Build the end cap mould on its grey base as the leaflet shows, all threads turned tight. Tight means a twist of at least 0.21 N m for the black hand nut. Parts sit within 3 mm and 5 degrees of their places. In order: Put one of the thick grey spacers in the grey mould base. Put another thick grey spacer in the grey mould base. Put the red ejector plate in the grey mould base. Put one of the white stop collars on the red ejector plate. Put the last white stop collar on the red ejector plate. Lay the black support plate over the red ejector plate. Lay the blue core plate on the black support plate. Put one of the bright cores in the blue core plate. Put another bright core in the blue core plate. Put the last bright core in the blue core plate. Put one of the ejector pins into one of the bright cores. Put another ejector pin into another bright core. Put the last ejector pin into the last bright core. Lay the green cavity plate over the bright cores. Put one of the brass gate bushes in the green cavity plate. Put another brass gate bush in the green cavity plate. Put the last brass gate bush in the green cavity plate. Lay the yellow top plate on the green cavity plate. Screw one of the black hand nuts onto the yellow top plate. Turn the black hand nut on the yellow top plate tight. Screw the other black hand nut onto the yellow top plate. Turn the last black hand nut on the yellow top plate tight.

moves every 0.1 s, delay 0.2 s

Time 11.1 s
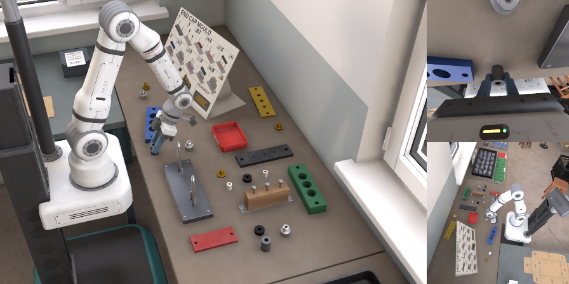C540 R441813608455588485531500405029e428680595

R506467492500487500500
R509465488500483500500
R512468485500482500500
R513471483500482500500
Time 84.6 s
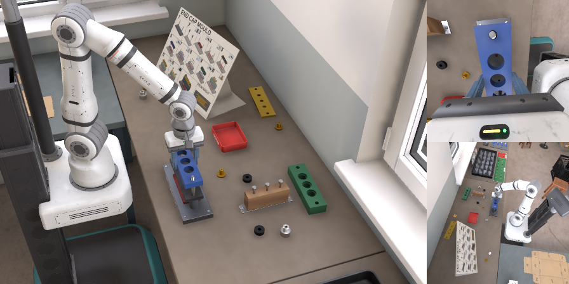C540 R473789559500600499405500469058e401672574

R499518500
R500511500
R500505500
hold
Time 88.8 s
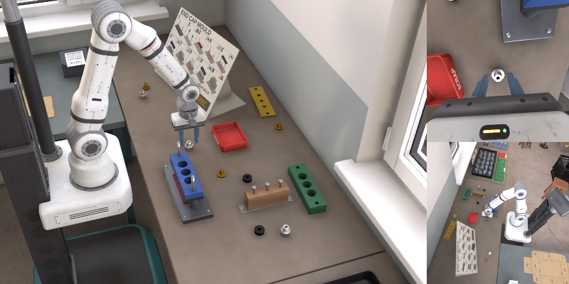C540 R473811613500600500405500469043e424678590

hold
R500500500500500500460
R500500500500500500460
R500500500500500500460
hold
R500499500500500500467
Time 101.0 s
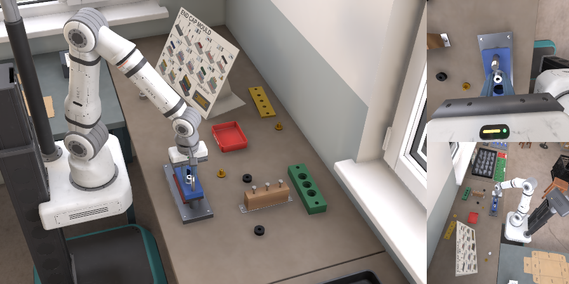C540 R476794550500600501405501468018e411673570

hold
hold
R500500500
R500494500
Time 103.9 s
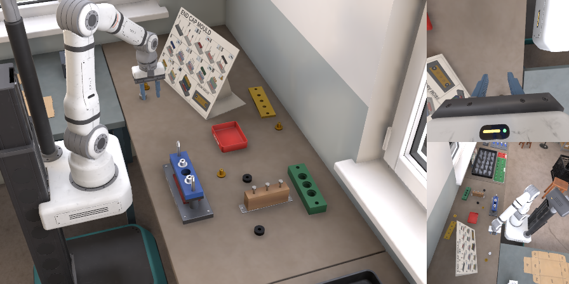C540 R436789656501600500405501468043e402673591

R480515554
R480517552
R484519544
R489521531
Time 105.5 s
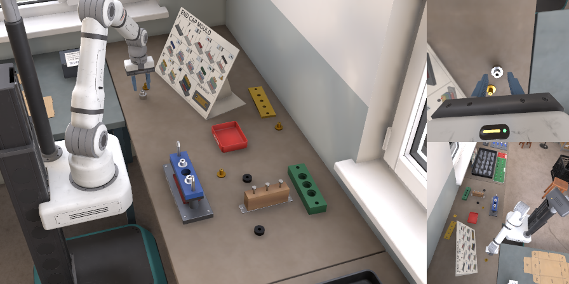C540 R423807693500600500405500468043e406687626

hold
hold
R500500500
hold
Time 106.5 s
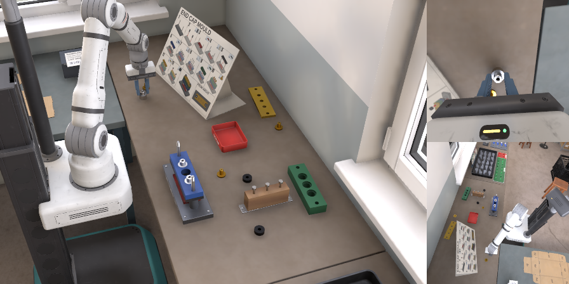C540 R423812694500600500405500468023e407689629

R501494499
R501483498
R506474489
R513469475
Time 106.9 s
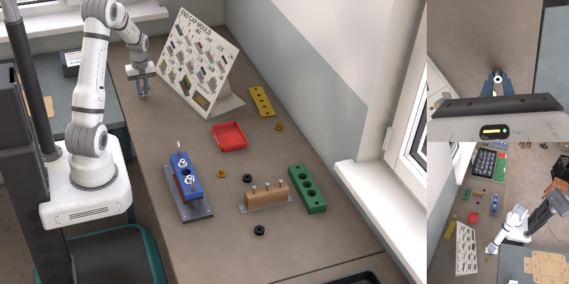C540 R424811693500600500405500468018e407688629

R519471463
R521477457
R523484454
R524488452
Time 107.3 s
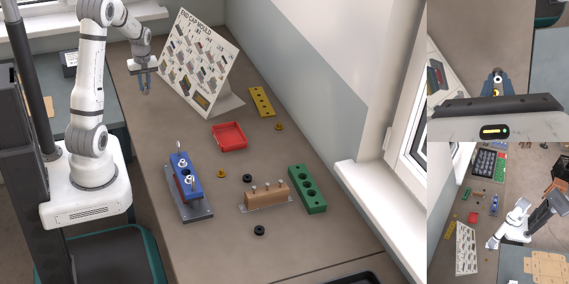C540 R429800684500600500405500468018e407682616

R525489452
R525491452
R525492452
R525492451
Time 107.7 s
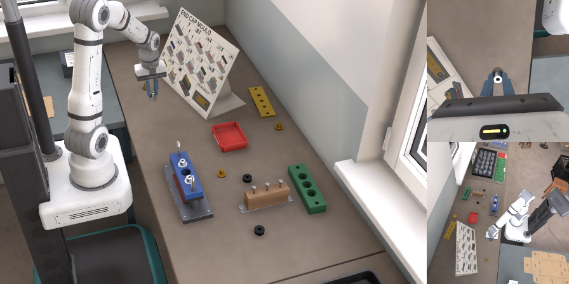C540 R439794664500600500405500468018e406676601

R525491451
R525491452500500500500
R525491452
R525492452
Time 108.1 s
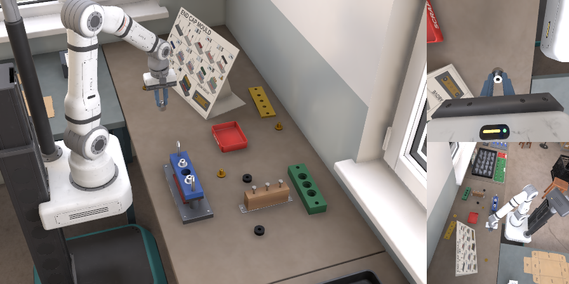C540 R449791644500600500405500468018e404673588

R525492452
R525492451
R526491451
R526491452
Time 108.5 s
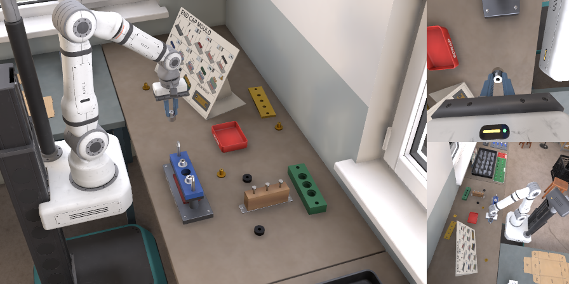C540 R459787624500600501405500468018e400672580

R526491452
R526492451
R525492451
R524492451
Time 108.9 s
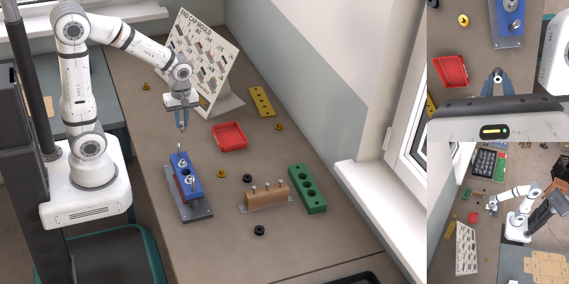C540 R470784603500600501405500468018e398672577

R521493449
R517495447
R507499448
R493504450
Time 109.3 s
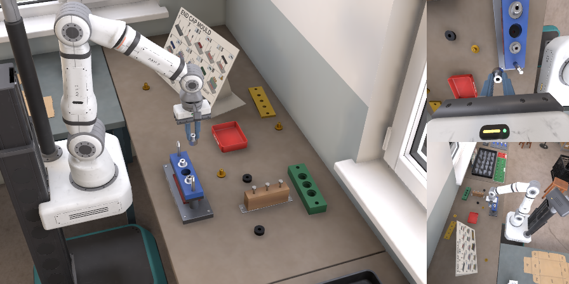C540 R479781582500600500405500468018e402672576

R482507460
R478508474
R483507488
R492503496500500500500
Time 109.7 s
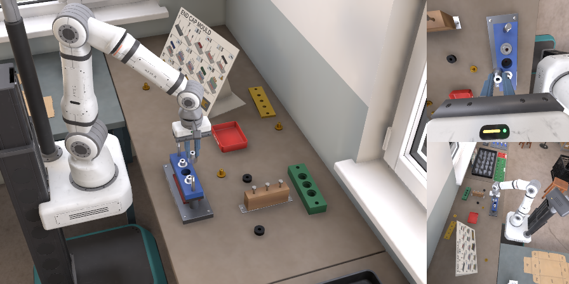C540 R478782562500600500405500468018e401672574

hold
hold
R500507499
R500513499499500500500
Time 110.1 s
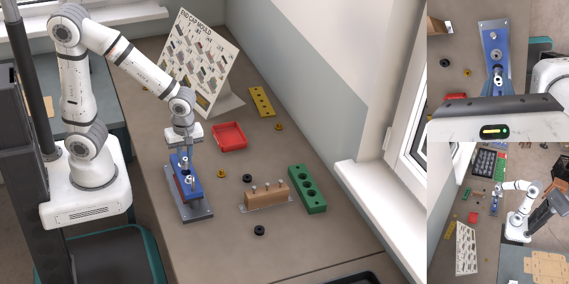C540 R473784559500600500405500468018e398672574

R500513499
R500510500
R500511500
R500513500
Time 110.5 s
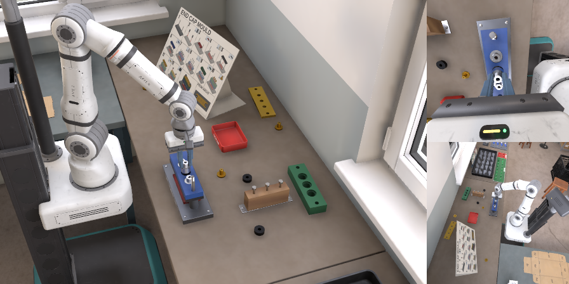C540 R473788559500600499405500468018e401672574

R500513500
R500511500
R500507500
hold
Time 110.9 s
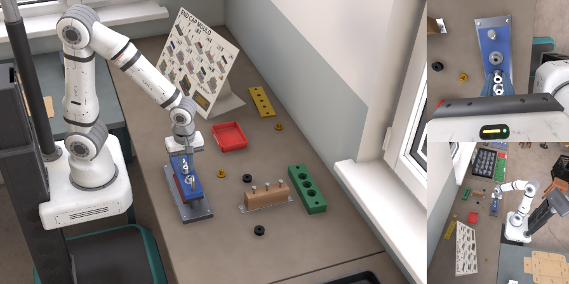C540 R473793559500600499405500468018e405673573

hold
R500503500500500500513
hold
hold
hold
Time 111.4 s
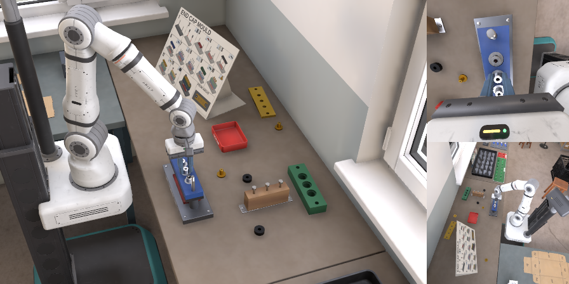C540 R473794559500600499405500468018e406673573

R500500500
hold
R500498500
R501489500500499500500
R505481499500497500507
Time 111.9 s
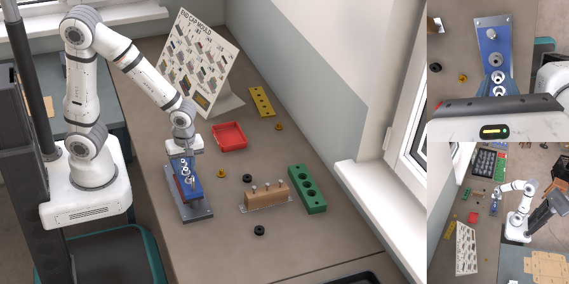C540 R473795559500600499405500468031e407673573

R517481495500491500500
R530488491500485500500
R536494489500482500500
R534498490500481500500
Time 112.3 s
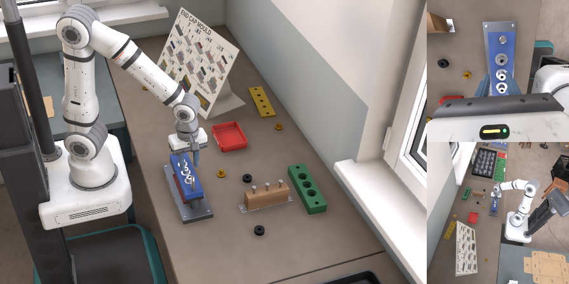C540 R478788558500600499408500460038e405672573

R532500490500481500500
R532502490501482500500
R531502491501482500500
R530502491500481499500
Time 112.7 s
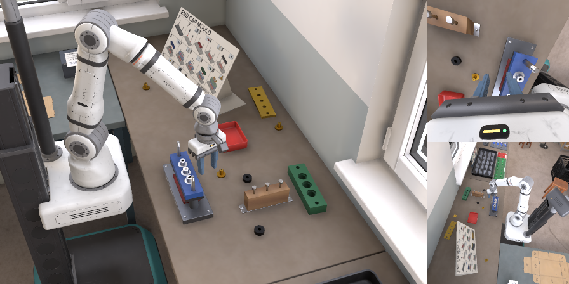C540 R492787553500600499423500436038e417675570

R529502491500481499500
R530503491500482500500
R531503490500482500500
R532503490500481500500
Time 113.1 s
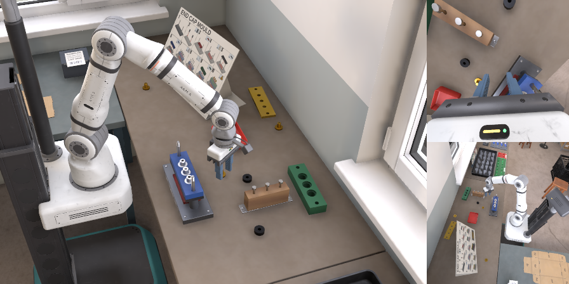C540 R505788549500600500443500418038e428678567

R534502490500482499500
R535502490500483499500
R530502491500486500500
R523502493500489500500
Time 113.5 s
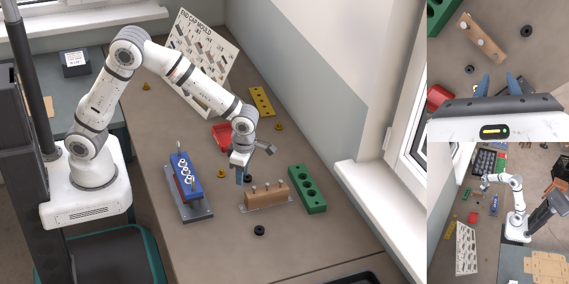C540 R519789545500600500467500406038e440684565

R512501496
R504500499
hold
hold
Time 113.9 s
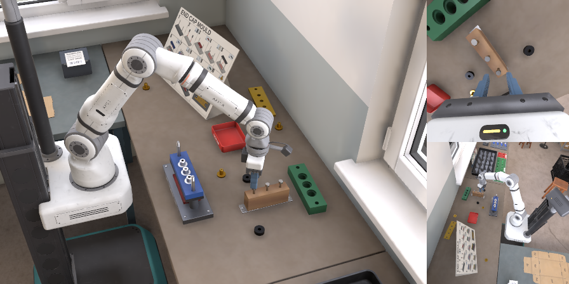C540 R527790543500600500480500402038e448689562

R499508500
R499515499
R500518499
R500514499
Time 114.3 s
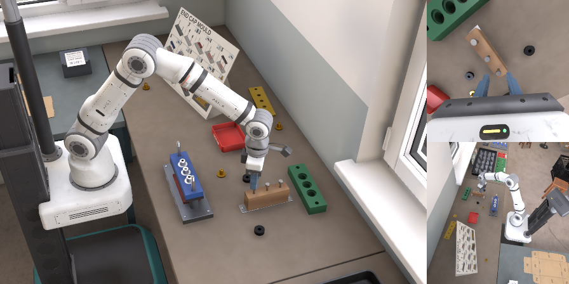C540 R527792543500600500480500402038e448689562

R499508500
hold
hold
hold
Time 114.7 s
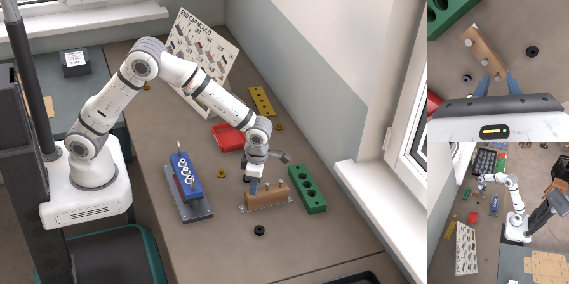C540 R527797543500600500480500402038e451691562

R500500500500499500462
hold
hold
hold
hold
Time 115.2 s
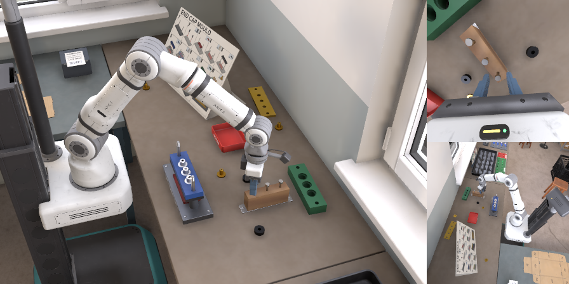C540 R527797543500600500480500402034e451690562

hold
hold
hold
R500498500
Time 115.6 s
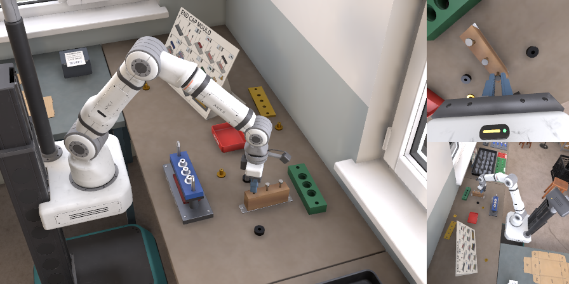C540 R527797543500600500480500402013e451690562

R500490500
R500479500
R500466500
R499456500500501500500
R492453501500502500500
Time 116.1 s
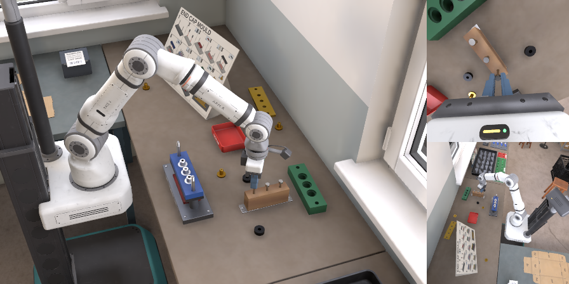C540 R527791543500600500480500402013e449689562

R482456502500504500500
R469468504500506500500
R458479506500507500500
R452489507500507501500
